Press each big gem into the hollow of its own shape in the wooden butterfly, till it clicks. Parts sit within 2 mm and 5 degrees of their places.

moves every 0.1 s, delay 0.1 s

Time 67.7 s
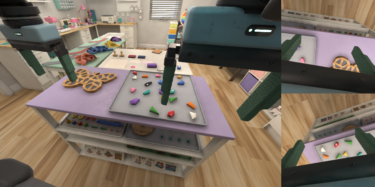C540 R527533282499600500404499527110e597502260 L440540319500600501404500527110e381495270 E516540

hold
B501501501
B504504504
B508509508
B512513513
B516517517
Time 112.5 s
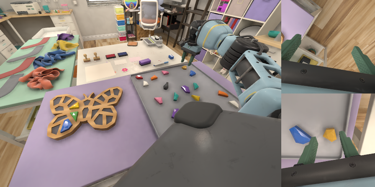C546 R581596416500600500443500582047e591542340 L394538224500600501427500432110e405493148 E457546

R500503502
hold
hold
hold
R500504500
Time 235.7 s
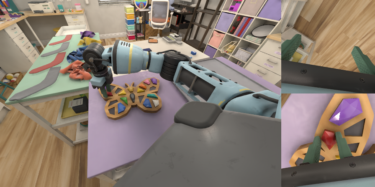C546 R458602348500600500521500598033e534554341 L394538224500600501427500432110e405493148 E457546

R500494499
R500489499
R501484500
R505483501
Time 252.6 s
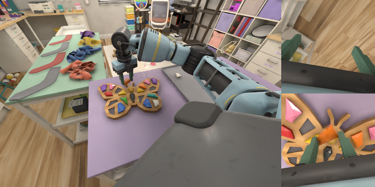C546 R481592360500600500578500563043e555551346 L394538224499600501427500432110e405493148 E457546

R481511491500498501500
R491509496
R498506499
hold
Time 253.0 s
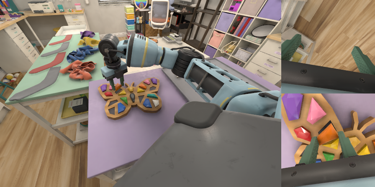C546 R472597356500600500575500566043e547553344 L394538224500600501427500432110e405493148 E457546

hold
R500500500
hold
R500501500
R499505499
R499508499
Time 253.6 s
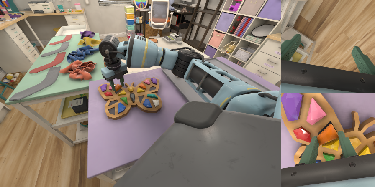C546 R472598356500600500575500566043e547553345 L394538224500600501427500432110e405493148 E457546

R499509501
R500507502
R499504500
R498502499
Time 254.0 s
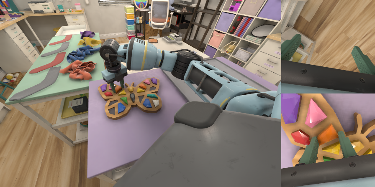C546 R471601356500600500575500566043e547555344 L394538224500600501427500432110e405493148 E457546

R499501498
R501502498
R502502499
R503503501
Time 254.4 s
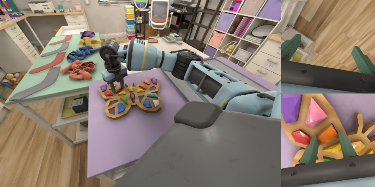C546 R471601355499600500575500566043e547555344 L394538224500600501427500432110e405493148 E457546

R501503502
R499504502
R499503501
R499505500500500500500
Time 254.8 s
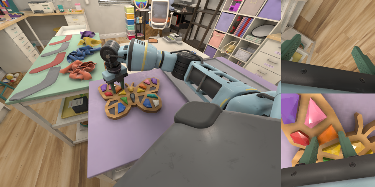C546 R471602356500600500575500566043e547555344 L394538224500600501427500432110e405493148 E457546

R499507499
R500509499
R500511500
R500513500
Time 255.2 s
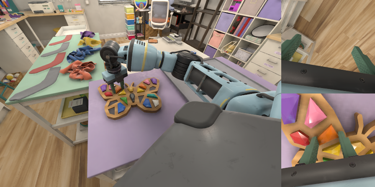C546 R471602356499600501575500566043e547556344 L394538224499600501427500432110e405493148 E457546

hold
hold
R500508500
R500504500
R500501500
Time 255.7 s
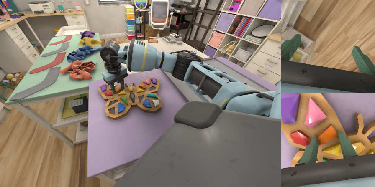C546 R471602356499600500575500566043e547556344 L394538224500600501427500432110e405493148 E457546

R499499500
R499498500
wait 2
R500498500500500500510
R500498500500500500505
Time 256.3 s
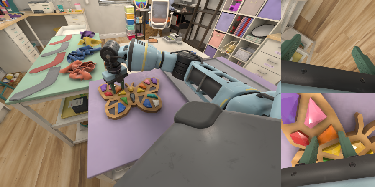C546 R471602356499600500575500566043e547556344 L394538224500600501427500432110e405493148 E457546

hold
hold
R500498500
R500494500
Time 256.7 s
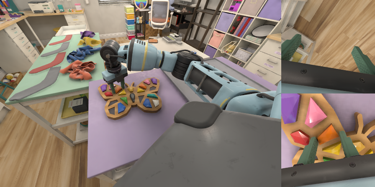C546 R471602356499600500575500566048e548555344 L394538224500600501427500432110e405493148 E457546

R500488500
R501483500
R505483500500501500500
R513487501500503499500
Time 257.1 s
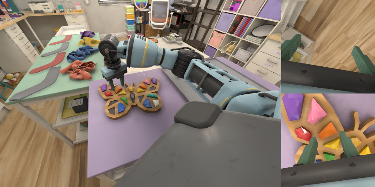C546 R472596356499600500575501566048e547553344 L394538224500600501427500432110e405493148 E457546

R527491502500506499490
R542496504500509500500
R555500505499512500500
R563501505499514500500
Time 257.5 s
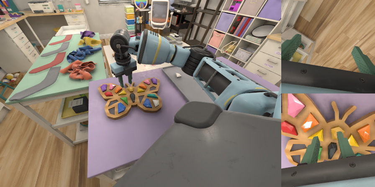C546 R486593357500600500582500557038e558552346 L394538224500600501427500432110e405493148 E457546

R566500505500515500500
R566501505500515500500
R566501506499514500500
R567500506499514499500
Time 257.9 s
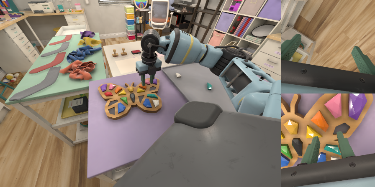C546 R515593359499600500593501537038e585550341 L394538224500600501427500432110e405493148 E457546

R566500505499515499500
R566500505500515500500
R566500506500514500500
R566500506500514500500
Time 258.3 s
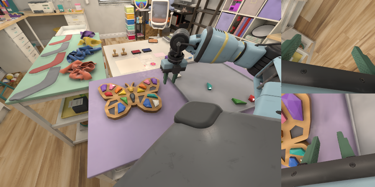C546 R544593362500600500599500516038e610543329 L394538224500600501427500432110e405493148 E457546

R566500506500515500500e535483462
R566500506500515500500e529486463
R565501506499515500500
R566502505499515499500
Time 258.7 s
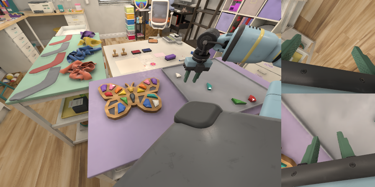C546 R573593365499600500600501493038e626535312 L394538224500600501427500432110e405493148 E457546

R562502505500514500500
R556503505500512500500
R545505504500509499500
R529507503500506499500
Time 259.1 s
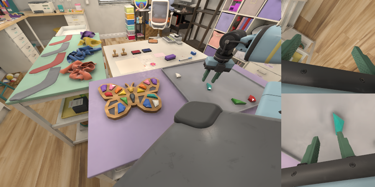C546 R599594367500600500597500474038e633530299 L394538224500600501427500432110e405493148 E457546

R515506502500504500500e502502495
R505504501
R501502500
R500501500
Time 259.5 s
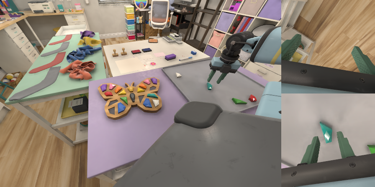C546 R605595368500600500595500469038e634529297 L394537224500600501427500432110e405493148 E457546

hold
hold
R500504500
R499508501
R499512501500499500500
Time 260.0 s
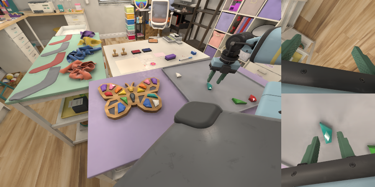C546 R605596368500600500595500469038e634529297 L394537224500600501427500432110e405493148 E457546

R499514501
R500513500
R500510500
R500506500
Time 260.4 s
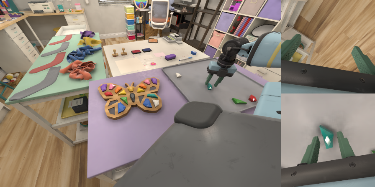C546 R605602368500600500596500470038e634529298 L394537224500600501427500432110e405493148 E457546

R500503500501500500477
hold
hold
hold
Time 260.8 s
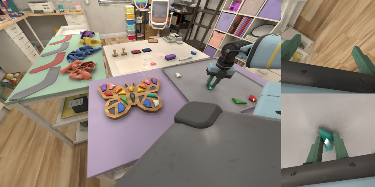C546 R605604368500600500596500470023e634529298 L394537224500600501427500432110e405493148 E457546

R500498500
R500493500
R500487500500500500490
R498480499499498500500e501500498
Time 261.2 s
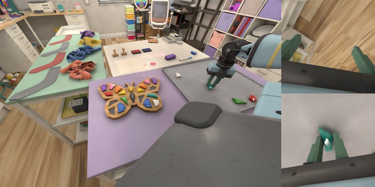C546 R605602368500600501596500470023e634529298 L394537224500600501427500432110e405493148 E457546

R493475498500496500500e501500498
R482477496500491499500e500499500
R470483493500485499500e498502505
R457491490500478500500e496504510
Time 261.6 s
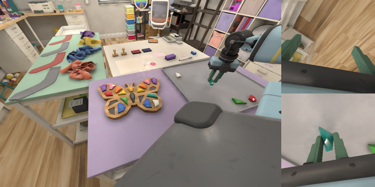C546 R601593367500600501597500477023e634529297 L394538224500600501427500432110e405493148 E457546

R448497487499472500500e493505516
R442500486499470500500e489508523
R441501486500470500500e486510526
R441500486500469500500e483511529
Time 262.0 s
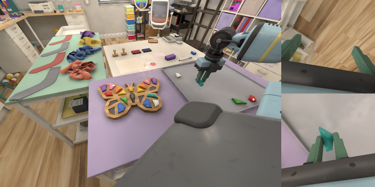C546 R579591362501600500599499516023e631531304 L394538224500600501427500432110e405493148 E457546

R441500486500469500500e478514533
R441499487500470501500e474517535
R441500486500470500500
R441500486500469500500
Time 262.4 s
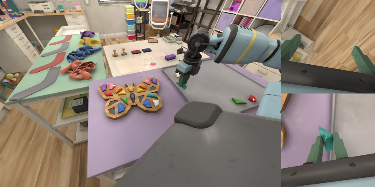C546 R553591355500600500581500559023e621537318 L394538224499600501427500432110e405493148 E457546

R441500486500469500500
R442500487500470500500
R441500487500470500500
R440500486500469500500e445514526
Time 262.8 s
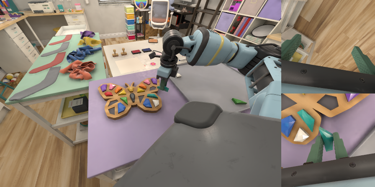C546 R527591349500600500545499589023e602546334 L394538224499600501427500432110e405493148 E457546

R440500486500469500500e441509522
R441500486500469500500
R442500486500470500500
R441500486500470501500
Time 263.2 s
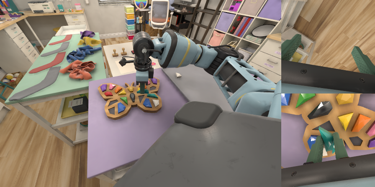C546 R501591343501600500499500600023e576551344 L394537224500600501427500432110e405492148 E457546

R442502486500470501500e444497503
R446504488500472501500e448492499
R454507490500477501500e456496496
R468510493500483500500e471499496
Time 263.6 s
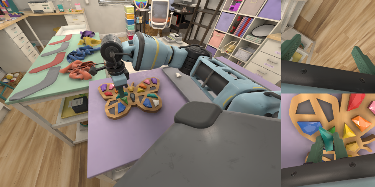C546 R476592337501600500455500590023e551550345 L394537224499600501427500432110e405492148 E457546

R481511496500490500500e483502497
R491509499500496501500
R498507500
R500503500
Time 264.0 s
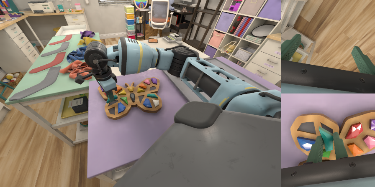C546 R466596334501600500440500580023e542551344 L394538224500600501427500432110e405493148 E457546

R500501500500500500500
R500500500
hold
R501501500
R500505500
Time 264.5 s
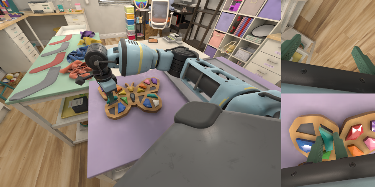C546 R466597334500600500440500580023e542551344 L394537224500600501427500432110e405493148 E457546

R500509500
R499510499
R499508499
R501505499
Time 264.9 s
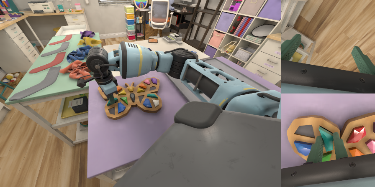C546 R466600334500600500440500580023e542553344 L394537224500600501427500432110e405493148 E457546

R502502500
R502501501
R501502502500500499500
R499502502
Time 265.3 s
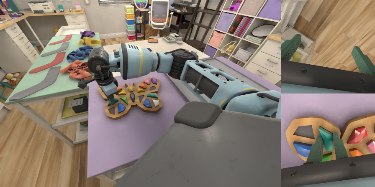C546 R466601334500600500440500580023e542553344 L394537224500600501427500432110e405493148 E457546

R498502501
R498502500
R499503498
R500503499
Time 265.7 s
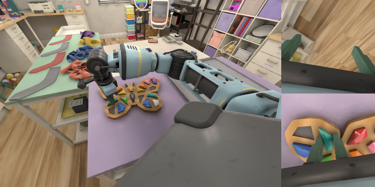C546 R466602334501600500440500580023e541554343 L394537224500600501427500432110e405493148 E457546

R501505500
R501507500
R501509500
R501511500
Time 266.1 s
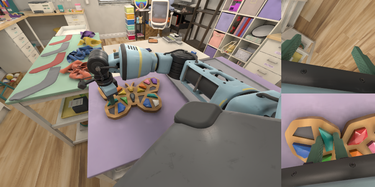C546 R466602335500600500440500580023e542554344 L394537224499600501427500432110e405493148 E457546

R501513500
hold
R500512500
R500508500
R500504500
R500501500
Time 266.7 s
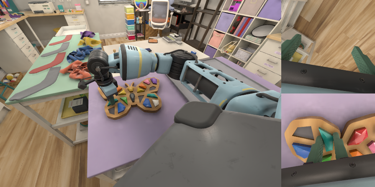C546 R465602335500600500440500580023e542554344 L394538224499600501427500432110e405493148 E457546

R500499500
R500498500
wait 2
R500498500500500500510
R500498500500500500505
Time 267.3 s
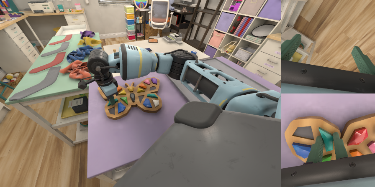C546 R466602334500600500440500580023e542554343 L394537224500600501427500432110e405493148 E457546

hold
hold
R500498500
R500494500
